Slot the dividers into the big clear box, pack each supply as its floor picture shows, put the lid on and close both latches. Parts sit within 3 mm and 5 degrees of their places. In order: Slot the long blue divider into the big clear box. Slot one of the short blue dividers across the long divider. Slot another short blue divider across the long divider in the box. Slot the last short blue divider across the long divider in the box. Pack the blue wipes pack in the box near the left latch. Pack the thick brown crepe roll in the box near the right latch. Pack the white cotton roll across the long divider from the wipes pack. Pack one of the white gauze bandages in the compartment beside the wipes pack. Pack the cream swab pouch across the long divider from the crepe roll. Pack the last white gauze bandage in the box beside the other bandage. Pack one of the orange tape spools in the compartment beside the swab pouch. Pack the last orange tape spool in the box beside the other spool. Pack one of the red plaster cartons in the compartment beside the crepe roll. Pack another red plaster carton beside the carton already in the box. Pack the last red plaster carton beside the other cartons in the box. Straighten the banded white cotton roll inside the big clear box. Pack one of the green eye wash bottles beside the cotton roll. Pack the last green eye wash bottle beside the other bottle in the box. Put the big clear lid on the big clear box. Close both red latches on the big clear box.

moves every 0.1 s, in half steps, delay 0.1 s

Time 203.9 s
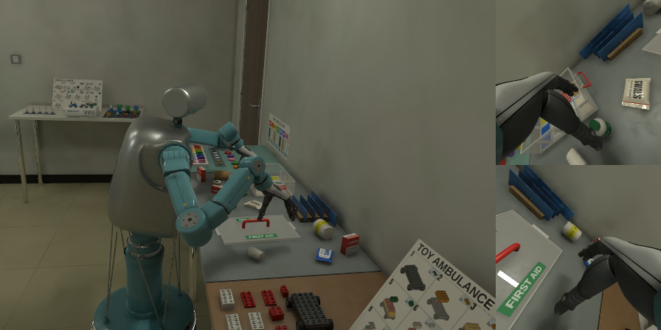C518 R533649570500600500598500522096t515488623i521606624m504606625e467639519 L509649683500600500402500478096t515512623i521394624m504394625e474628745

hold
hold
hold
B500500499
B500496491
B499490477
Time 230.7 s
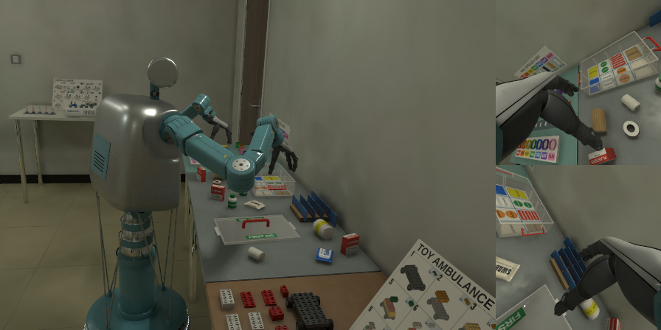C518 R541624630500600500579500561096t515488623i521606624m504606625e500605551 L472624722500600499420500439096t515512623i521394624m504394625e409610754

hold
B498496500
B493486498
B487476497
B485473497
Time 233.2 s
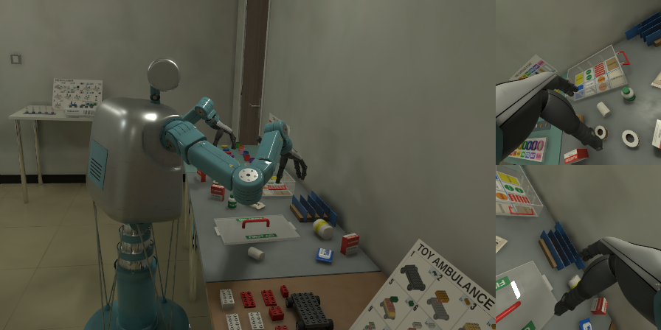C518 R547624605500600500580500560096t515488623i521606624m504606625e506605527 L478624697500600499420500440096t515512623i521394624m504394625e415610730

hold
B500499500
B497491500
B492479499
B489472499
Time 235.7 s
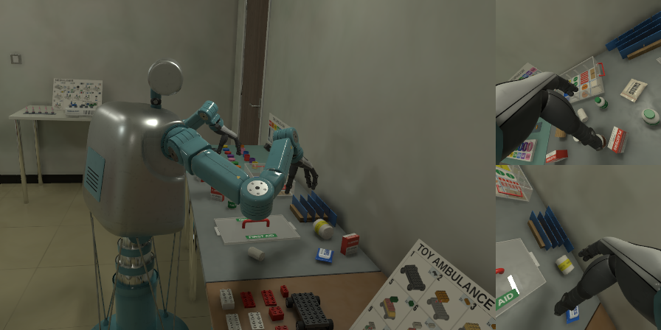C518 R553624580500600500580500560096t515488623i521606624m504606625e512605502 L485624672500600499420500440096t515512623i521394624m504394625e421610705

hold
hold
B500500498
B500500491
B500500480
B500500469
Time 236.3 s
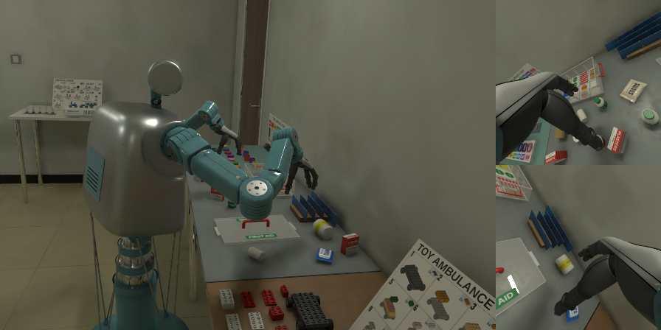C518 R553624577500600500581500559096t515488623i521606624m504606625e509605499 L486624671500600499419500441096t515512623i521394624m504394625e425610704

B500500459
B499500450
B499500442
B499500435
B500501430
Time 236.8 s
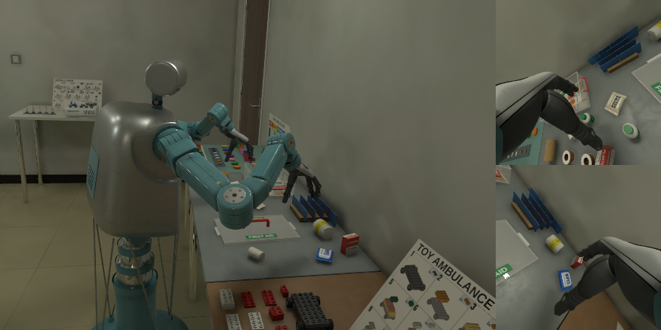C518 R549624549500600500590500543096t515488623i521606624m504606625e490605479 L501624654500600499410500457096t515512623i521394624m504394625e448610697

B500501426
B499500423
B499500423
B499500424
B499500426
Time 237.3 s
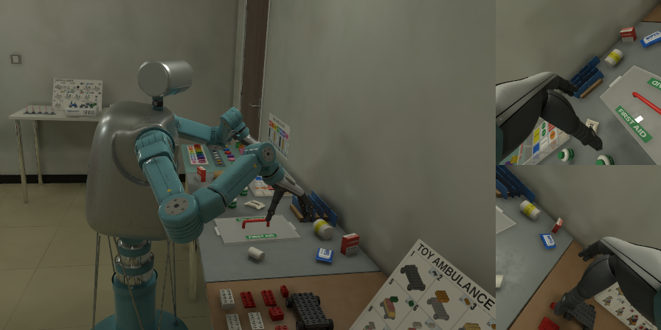C518 R532624509500600500599500515096t515488623i521606624m504606625e455605459 L516624623500600500401500485096t515512623i521394624m504394625e479610680

B499500430
B500501436
B500501443
B500500450
B499500459
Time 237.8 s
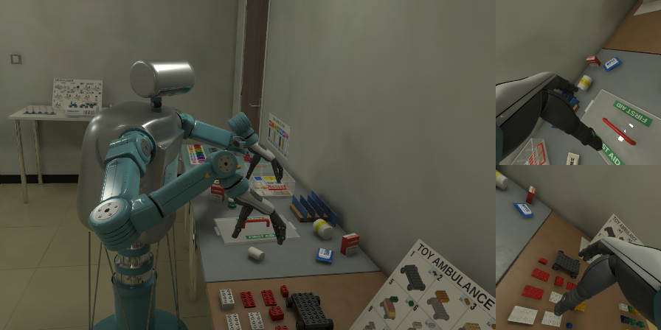C518 R509624480500600500600500490096t515488623i521606624m504606625e424605450 L522624594499600500400499510096t515512623i521394624m504394625e499610659

B499500470
B500500481
B500500491
hold
hold
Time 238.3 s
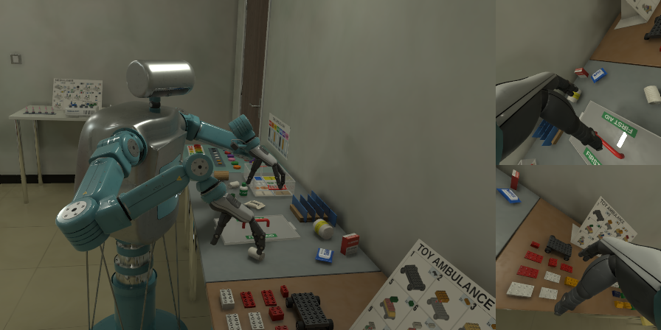C518 R500624471500600500598500482096t515488623i521606624m504606625e414605449 L522624584499600500402500518096t515512623i521394624m504394625e503610653

hold
B497507499
B492519497
B489529497
B488530497
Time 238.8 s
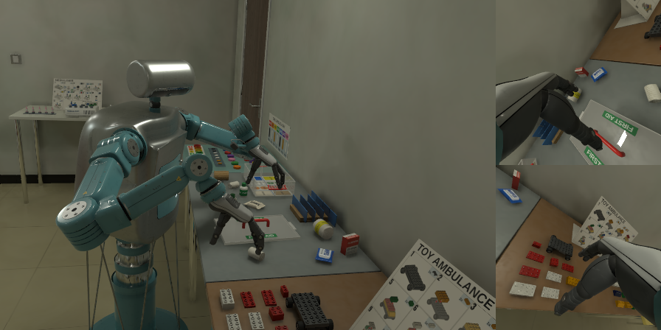C518 R498625476500600500598500481096t515488623i521606624m504606625e412605457 L521624588499600500402499519096t515512623i521394624m504394625e502610660

B492520498
hold
hold
hold
hold
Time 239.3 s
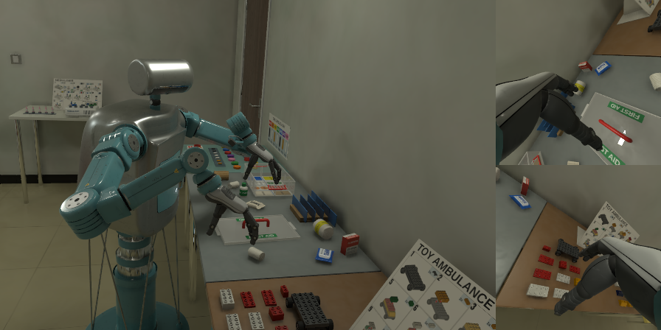C518 R496625483500600500598500481096t515488623i521606624m504606625e411605462 L519624595499600500402500519096t515512623i521394624m504394625e501610665

hold
hold
hold
hold
B500499500
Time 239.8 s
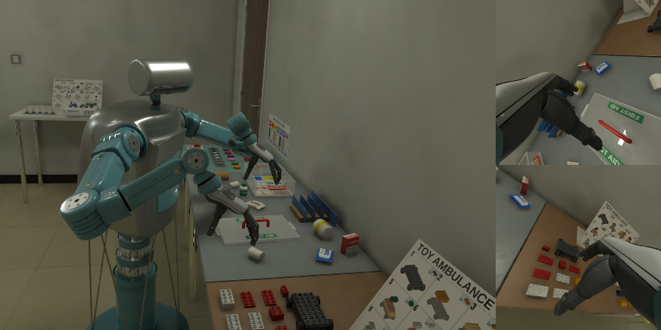C518 R496624483500600500598500481096t515488623i521606624m504606625e411605462 L519624596500600500402500519096t515512623i521394624m504394625e501610665

B504491500
B511478500
B517465500
B519458500
B518459500
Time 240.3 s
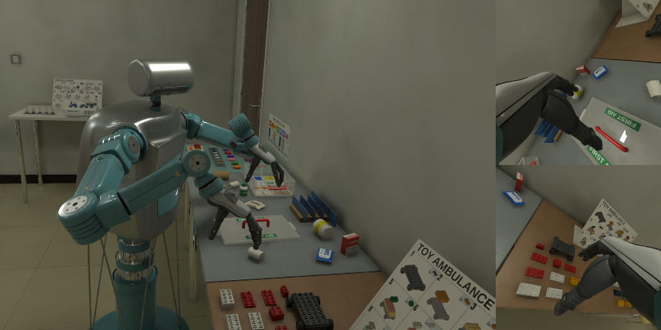C518 R499624471500600500598500481096t515488623i521606624m504606625e414605447 L522624584499600499402500519096t515512623i521394624m504394625e505610650

B514468500
B508483500
hold
hold
hold
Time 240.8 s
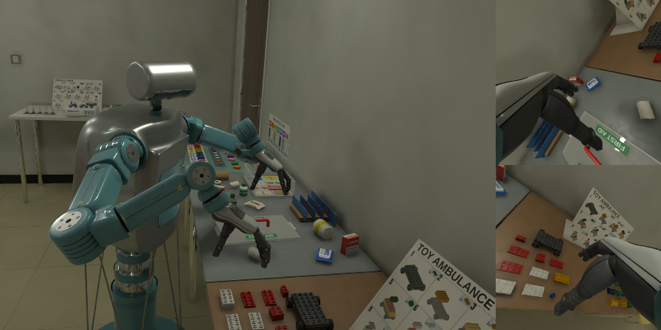C518 R502624459500600500598500481096t515488623i521606624m504606625e417605438 L525624571499600500402500519096t515512623i521394624m504394625e507610641

hold
hold
hold
hold
hold
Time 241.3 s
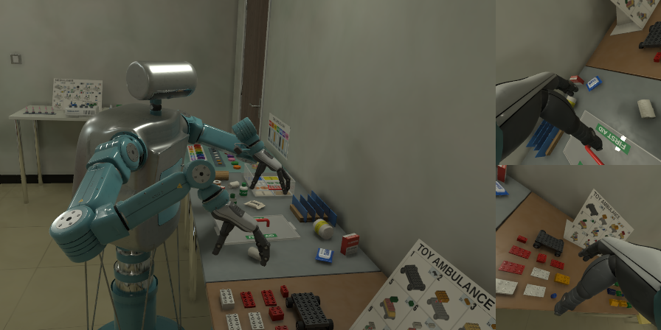C518 R502624459500600500598500481096t515488623i521606624m504606625e417605438 L525624572500600499402500519096t515512623i521394624m504394625e507610641

B499501500
B496509500
B490523500
B484536500
B479545501
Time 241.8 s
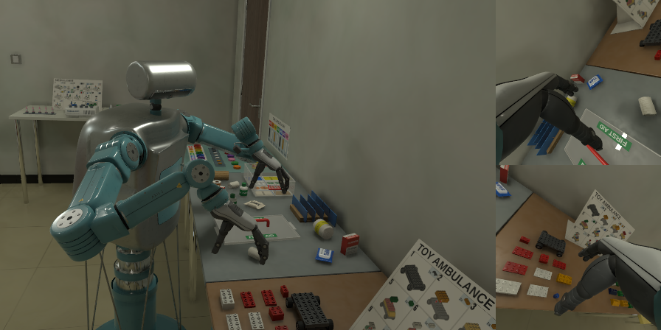C518 R501625465500600500598500481096t515488623i521606624m504606625e414605447 L524624578499600500402499519096t515512623i521394624m504394625e505610650

B478550501
B479548500
B481542500
B486531500
B493516500
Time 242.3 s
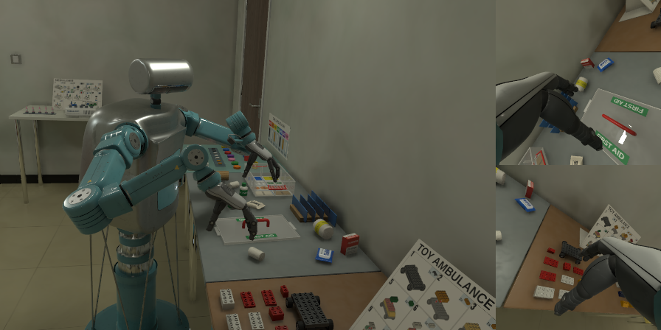C518 R494624493500600500598500481096t515488623i521606624m504606625e409605473 L517624606500600499402500519096t515512623i521394624m504394625e499610676

hold
hold
hold
hold
hold
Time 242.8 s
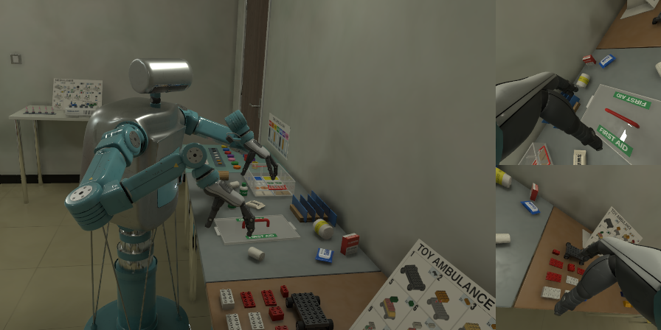C518 R494624495500600500598500481096t515488623i521606624m504606625e408605474 L517624608500600500402500519096t515512623i521394624m504394625e499610677

hold
B500500501
B500503507
B500509518
B500515532
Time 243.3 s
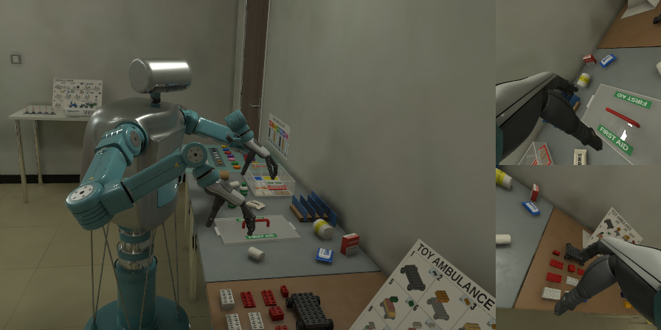C518 R496624497500600500598500483096t515488623i521606624m504606625e412605476 L517624610500600500402500517096t515512623i521394624m504394625e497610681

B499520544
B499525554
B498528563
B498531569
B498533573
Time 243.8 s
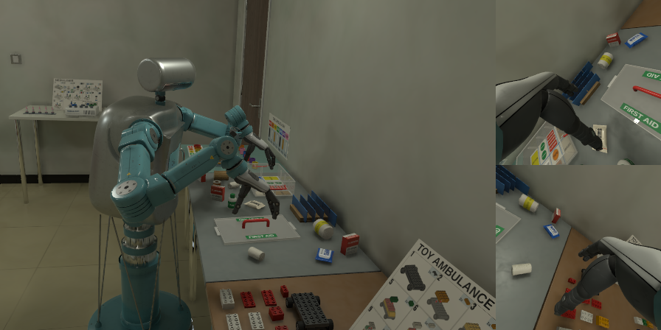C518 R517624532500600500600500502096t515488623i521606624m504606625e442605496 L516624647500600499400500498096t515512623i521394624m504394625e481610715

B498533574
B498532572
B498531568
B498528563
B498524555
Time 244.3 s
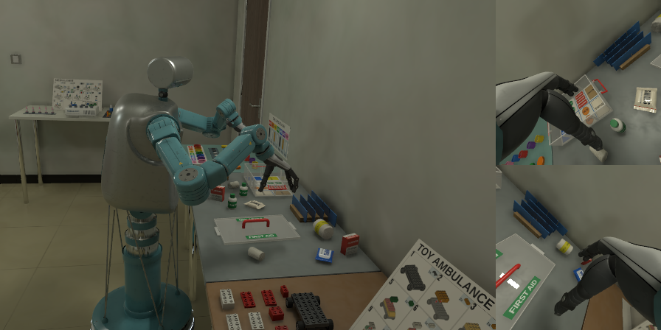C518 R535624585500600499596500529096t515488623i521606624m504606625e472605530 L502624696500600499404500471096t515512623i521394624m504394625e451610751

B499520544
B500515532
B500509520
hold
hold
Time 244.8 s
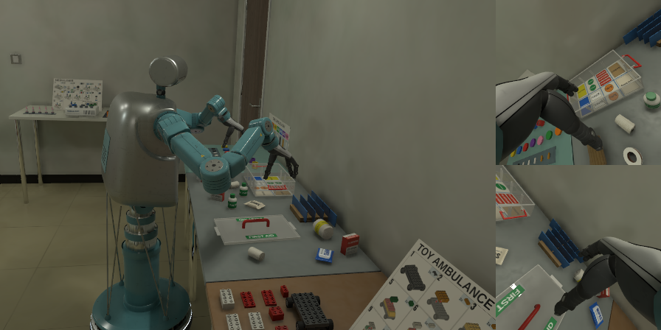C518 R538624613500600499591500542096t515488623i521606624m504606625e481605545 L491624717500600499409500458096t515512623i521394624m504394625e436610763

hold
hold
hold
hold
hold
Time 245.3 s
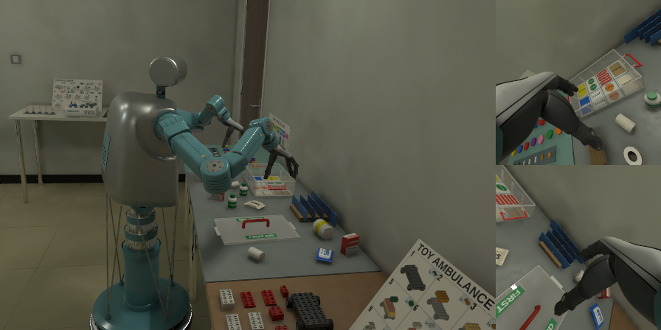C518 R538624612500600500591500542096t515488623i521606624m504606625e480605545 L491624717500600499409500458096t515512623i521394624m504394625e436610762

B501505500
B502516500
B503527500
B503530501
B502521501
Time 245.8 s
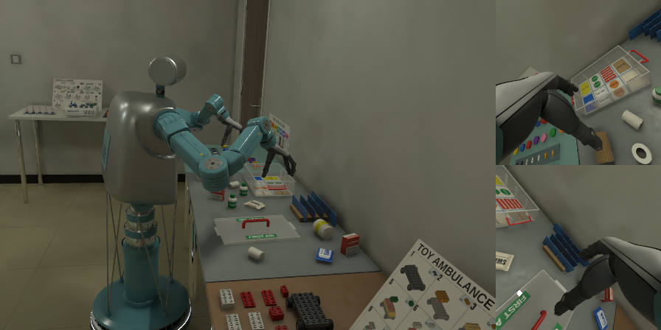C518 R534624621500600500591500542096t515488623i521606624m504606625e478605554 L488624726500600499409500458096t515512623i521394624m504394625e433610772

hold
hold
hold
hold
hold
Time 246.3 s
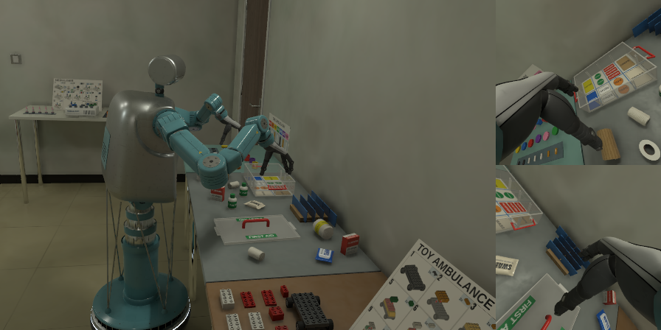C518 R534624623500600500591500542096t515488623i521606624m504606625e477605556 L487624728500600499409500458096t515512623i521394624m504394625e432610773

hold
hold
hold
B499499501
B495493507
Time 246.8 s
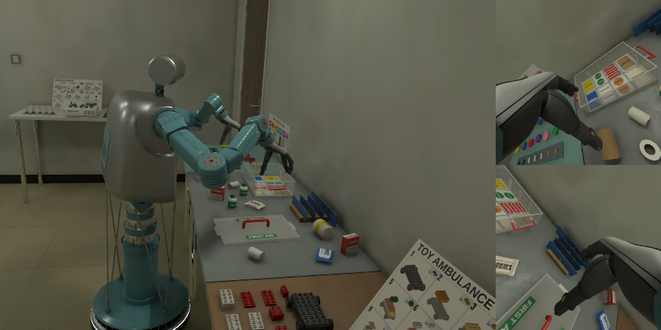C518 R534624623500600500591500542096t515488623i521606624m504606625e477605556 L487624728500600499409500458096t515512623i521394624m504394625e432610773

B487482517
B478471528
B472461537
B469456542
B468455543
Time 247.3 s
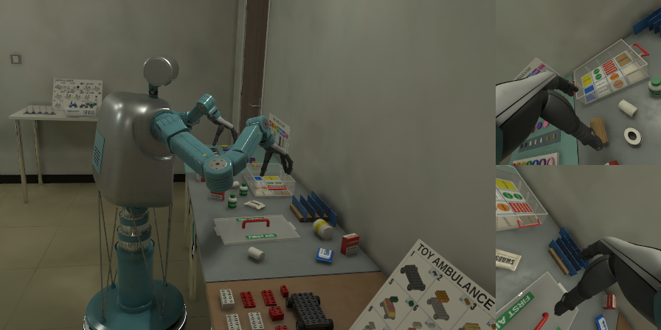C518 R534624619500600500586500552096t515488623i521606624m504606625e485605546 L475624718500600499414500448096t515512623i521394624m504394625e416610757

B470459540
B476466532
B484477522
B493490510
hold
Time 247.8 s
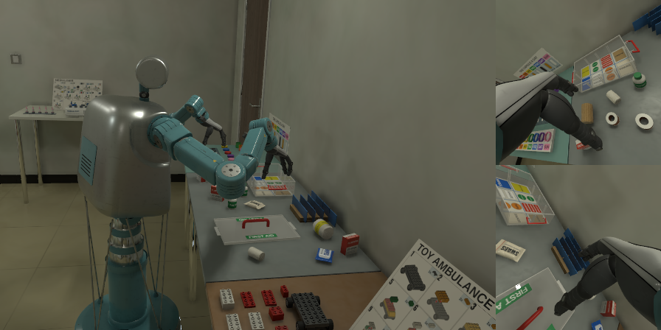C518 R534624614500600500580500561096t515488623i521606624m504606625e493605537 L465624707500600500420500440096t515512623i521394624m504394625e402610740

hold
hold
hold
hold
hold
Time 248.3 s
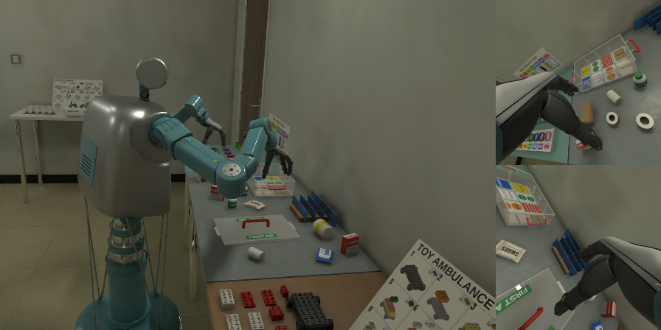C518 R534624615500600500580500560096t515488623i521606624m504606625e493605538 L466624708500600499420500440096t515512623i521394624m504394625e402610740

R500504500 L500504500
R502518501e501506496 L502516501e503514505
R502534501e504516495 L502534501e507528511
R501548503499500502500e505524491 L501548503499500502500e508536515
R502550501e501522490 L501552503e507534517
R500546500e499520489 L500546500e507530517
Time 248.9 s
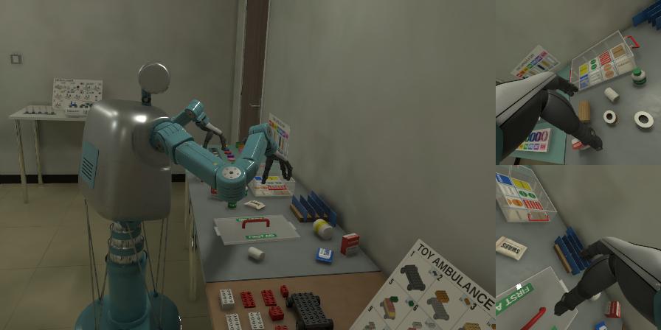C518 R534633616499600499580501560096t515488623i521606624m504606625e493610536 L466632708499600499420499440096t515512623i521394624m504394625e403617743

R498534499e501516490 L499534497e511526516
R498516499501500498500e501508492 L498516499501500498500e513516513
Re500500494 L498502499e506504506
hold
hold
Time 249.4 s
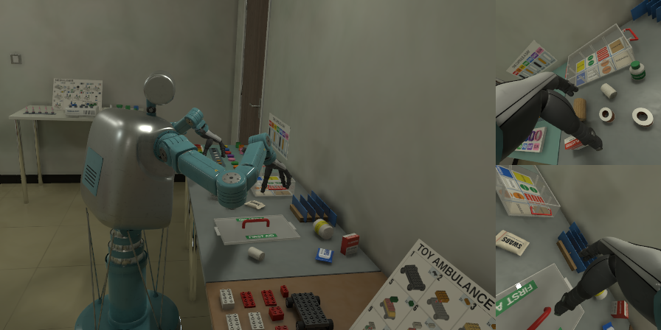C518 R534638615500600500580500560096t515488623i521606624m504606625e493611534 L466637708500600499420500440096t515512623i521394624m504394625e405620746

R500502500
hold
B501495495
B503483482
B504467466
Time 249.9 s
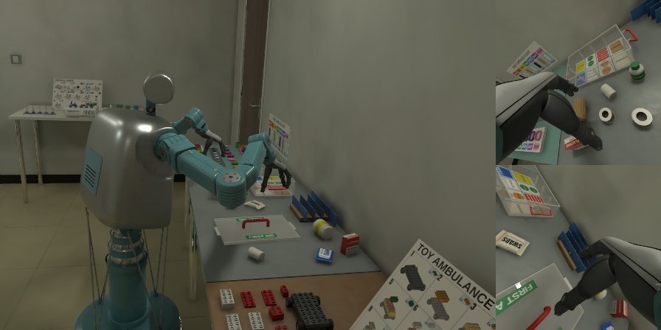C518 R535638611501600499581500558096t515488623i521606624m504606625e494611529 L469638704501600499419500441096t515512623i521394624m504394625e410620743

B505455454
B505450449
B505453451
B504462461
B503477476
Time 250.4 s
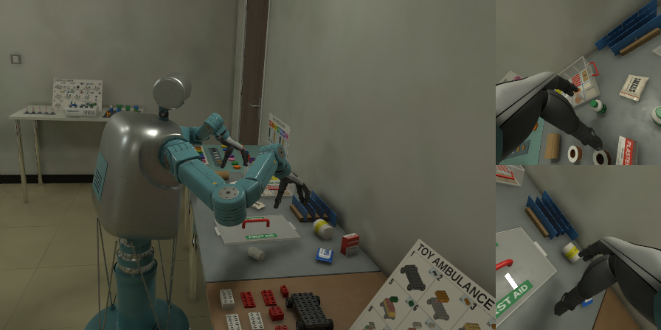C518 R548638568500600500590500545096t515488623i521606624m504606625e492611493 L497638671500600499410500455096t515512623i521394624m504394625e447620718

hold
hold
hold
hold
R501502496
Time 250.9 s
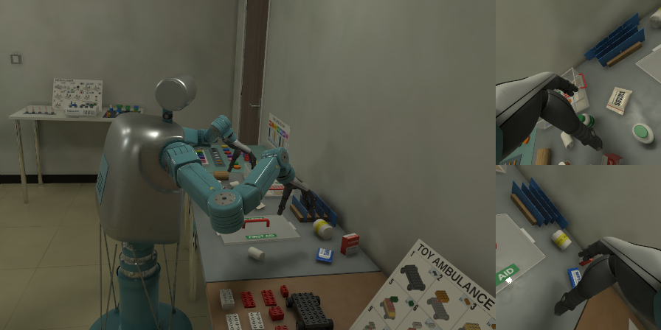C518 R548638562500600500591500542096t515488623i521606624m504606625e492611491 L501638666500600499409500458096t515512623i521394624m504394625e450620716

hold
hold
hold
hold
B497494508
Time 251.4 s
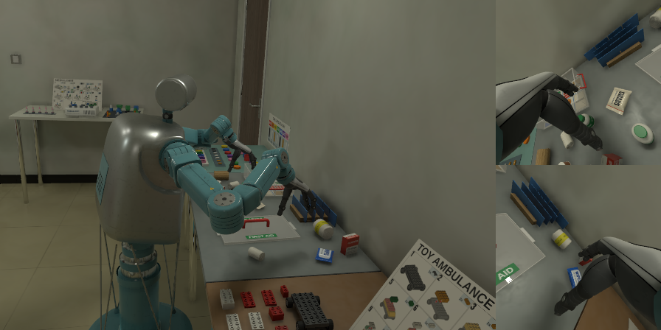C518 R548638561500600500591500542096t515488623i521606624m504606625e492611490 L501638666500600499409500458096t515512623i521394624m504394625e450620716

B492482524
B486469542
B483461552
B483460554
B485465547
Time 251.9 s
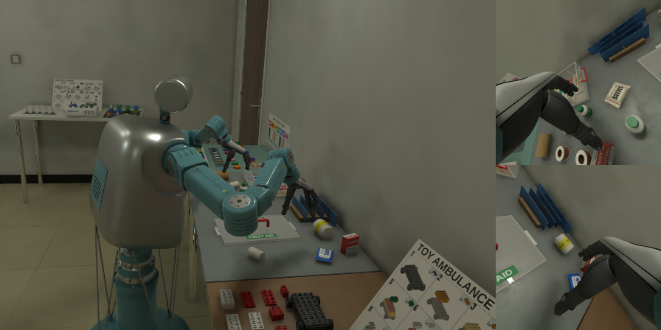C518 R552638565500600500584500554096t515488623i521606624m504606625e508611487 L492637663500600499416500446096t515512623i521394624m504394625e432620704

B489476533
B496490514
hold
hold
hold
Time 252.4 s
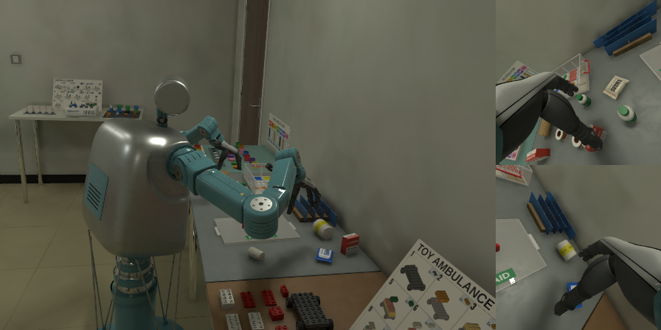C518 R555638569500600499580500560096t515488623i521606624m504606625e515611487 L487638661500600499420500440096t515512623i521394624m504394625e426620699

hold
hold
hold
B501504500
B502515499
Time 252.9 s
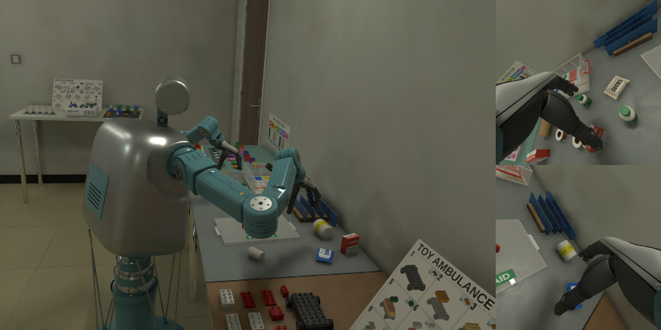C518 R555638569500600500580500560096t515488623i521606624m504606625e514611488 L486637662500600500420500440096t515512623i521394624m504394625e426620699

B504530499
B506543499
B508552499
B509554498
B508551498
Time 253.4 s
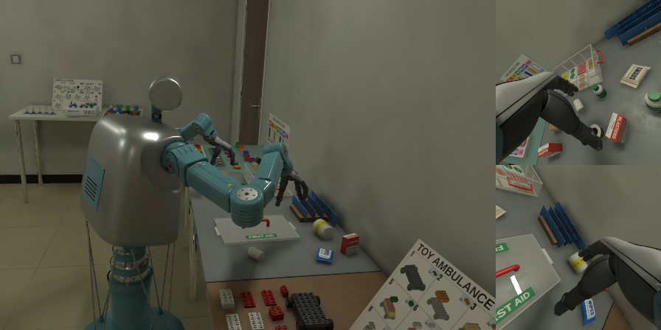C518 R543638589500600500580500560096t515488623i521606624m504606625e502611508 L476638682500600499420500440096t515512623i521394624m504394625e416620720

B506544498
B504532499
B502516500
hold
hold
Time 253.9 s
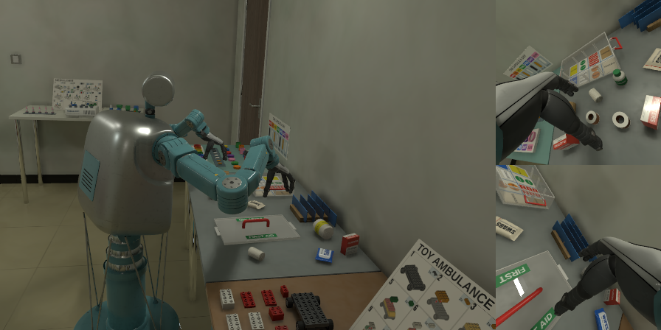C518 R536638601500600500580500560096t515488623i521606624m504606625e495611521 L469638694500600499420500440096t515512623i521394624m504394625e409620733

hold
hold
hold
hold
B500500499
B500497494
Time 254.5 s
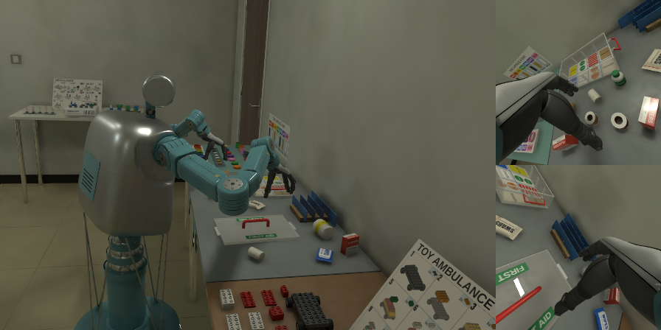C518 R537638601500600500580500560096t515488623i521606624m504606625e495611520 L469638694500600499420500440096t515512623i521394624m504394625e409620732

B500493484
B499488472
B499484461
B499479452
B498476444
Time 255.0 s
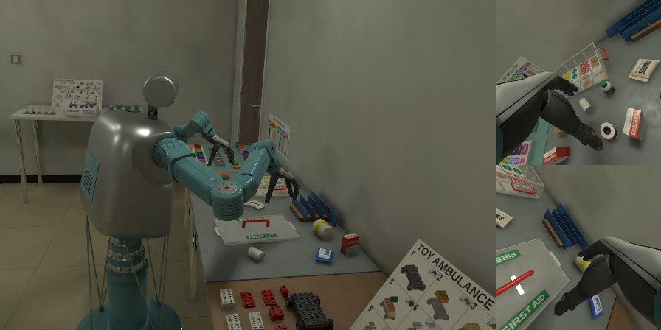C518 R539638577500600500587500550096t515488623i521606624m504606625e488611502 L483638678500600499413500450096t515512623i521394624m504394625e428620723

B498473437
B498470432
B497468427
B497468424
B497467423
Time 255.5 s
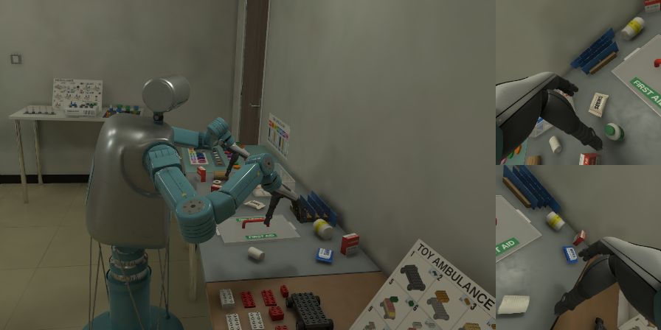C518 R535638529500600500596500528096t515488623i521606624m504606625e464611464 L504638640500600499404500472096t515512623i521394624m504394625e465620693

B497467423
B497468425
B497470429
B497472434
B498475440
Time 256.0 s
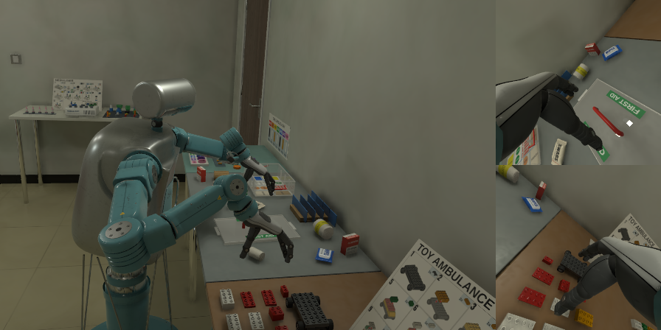C518 R512638470500600500600500497096t515488623i521606624m504606625e429611433 L517638585500600499400500503096t515512623i521394624m504394625e494620653

B498478448
B499481457
B499485467
B500490477
B500495488
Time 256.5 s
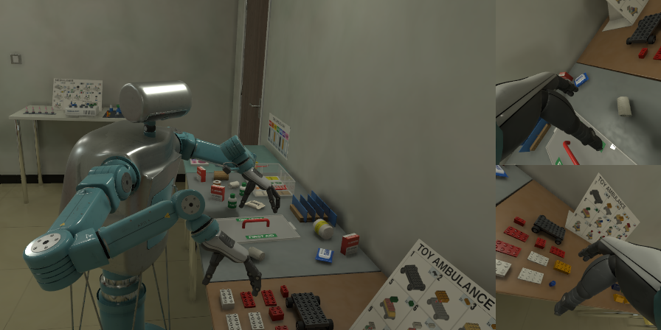C518 R495638446500600500598500482096t515488623i521606624m504606625e407611420 L517638558500600500402500518096t515512623i521394624m504394625e504620628

hold
hold
B500501500
B497508499
B492521499
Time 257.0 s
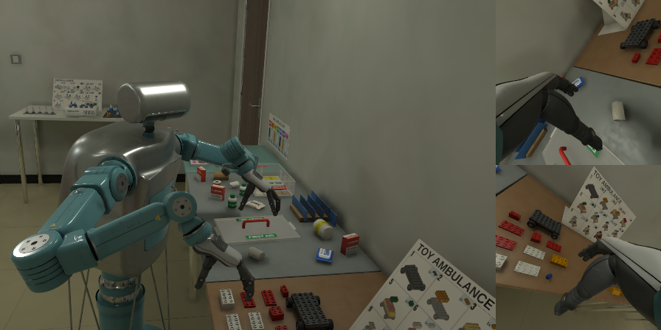C518 R494639445500600500598500481096t515488623i521606624m504606625e406611421 L517638557500600500402500519096t515512623i521394624m504394625e504620628

B489530500
B490529500
B494518500
hold
hold
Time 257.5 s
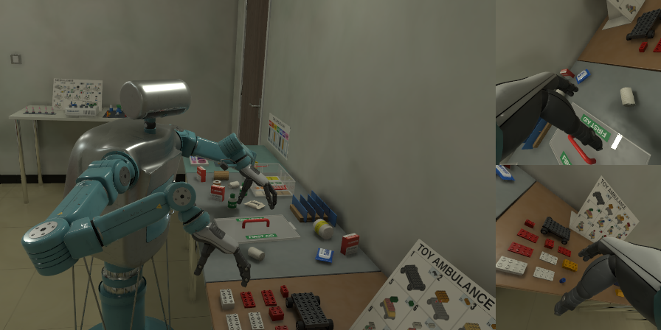C518 R492638458500600499598500481096t515488623i521606624m504606625e404611433 L515638570500600499402500519096t515512623i521394624m504394625e502620640

hold
hold
hold
hold
B499501500
B495509500
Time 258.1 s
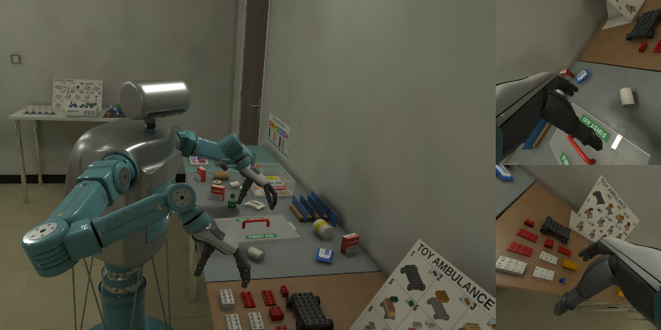C518 R492638457500600500598500481096t515488623i521606624m504606625e404611433 L515638569500600499402500519096t515512623i521394624m504394625e502620640

B488521499
B484528498
B486525499
B493513500
hold
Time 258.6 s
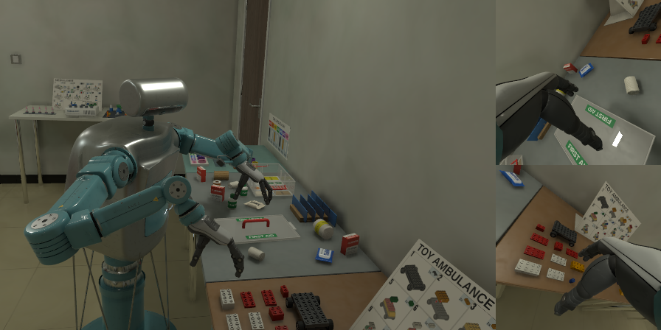C518 R487638469500600499598500481096t515488623i521606624m504606625e399611445 L510637581500600499402500519096t515512623i521394624m504394625e499620651

hold
hold
hold
hold
hold
